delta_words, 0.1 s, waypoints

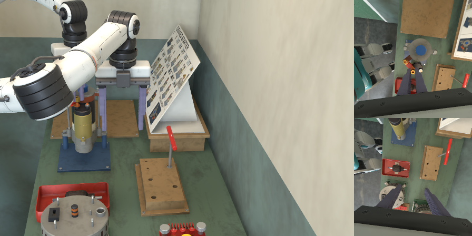R -102 557 995, 1 100 0, 99 -1 15, 80. L -265 600 1229, 0 100 0, 91 0 41, 13. Base. Camera 846, 3 47 88, 100 -7 0

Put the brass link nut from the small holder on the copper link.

R right 0 L down 8 close 13 B500500500
